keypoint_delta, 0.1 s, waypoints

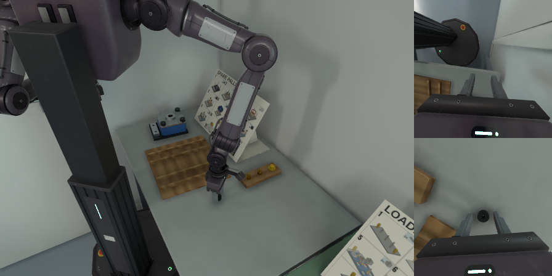R 27 819 696, 0 100 0, -38 0 -92, 48. L -511 650 1055, 0 100 0, -52 0 86, 37. Base. Camera 1590, -1 61 79, 100 2 0

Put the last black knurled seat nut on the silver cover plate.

R500504499497500501497499501 L500500501 B500500501
